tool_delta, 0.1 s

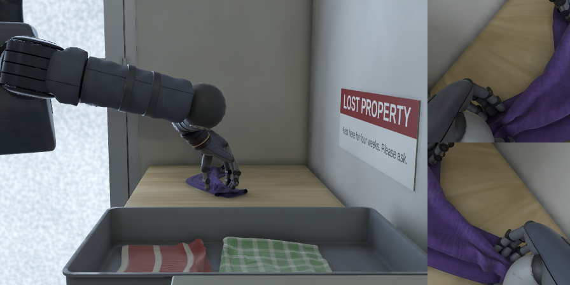R 12 330 1343, 0 100 0, 90 0 43, 49, tips 15 15 126, 22 78 128, 4 80 127, -14 79 124, -30 81 111. L 5 332 1585, 0 100 0, -95 0 32, 40, tips 15 -21 125, 22 -75 127, 4 -77 127, -14 -76 123, -30 -77 111. Base. Camera 355, 0 15 99, 100 0 0

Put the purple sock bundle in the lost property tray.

R505501475500500499521t500488499i499510498m501509498r502508499l502509498 L500501471500500500521t500512499i499489497m501492498r502493499l502492498 B500500500
